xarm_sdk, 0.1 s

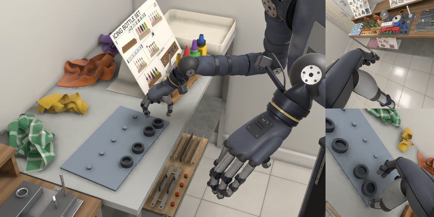R 364 -447 66, -1 0 -100, 89 -46 -1, 59, tips 15 10 124, 23 84 125, 6 84 126, -10 40 66, -22 39 60. L 498 201 437, 0 0 -100, -100 0 0, 96, tips 15 12 123, 21 -106 124, 4 -106 125, -13 -107 122, -28 -104 102. Camera 856 610 997, -34 -71 -62, -90 44 0
right.set_servo_cartesian([364.2, -446.8, 66.1, -179.6, 0.5, 62.3])
right.set_gripper_position(521)
right.move_thumb(14.9, 10.0, 124.2)
right.move_index(23.2, 84.0, 125.2)
right.move_middle(6.2, 83.7, 125.6)
right.move_ring(-9.7, 39.8, 65.9)
right.move_little(-21.6, 39.0, 59.7)
left.set_servo_cartesian([498.4, 201.4, 436.7, 180.0, 0.0, -90.0])
left.set_gripper_position(850)
left.move_thumb(15.1, 12.0, 123.1)
left.move_index(21.1, -105.7, 124.2)
left.move_middle(4.0, -106.2, 125.3)
left.move_ring(-12.5, -106.9, 121.5)
left.move_little(-28.1, -104.4, 102.2)

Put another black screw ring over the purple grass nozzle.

right.set_servo_cartesian([364.0, -446.7, 57.4, -179.8, 0.4, 62.3])
right.set_gripper_position(524)
right.move_thumb(15.0, 9.7, 124.2)
right.move_index(23.2, 84.2, 125.2)
right.move_middle(6.2, 83.9, 125.6)
right.move_ring(-9.7, 39.8, 66.0)
right.move_little(-21.4, 39.1, 59.8)
left.set_servo_cartesian([498.1, 201.3, 436.7, 180.0, 0.0, -89.9])
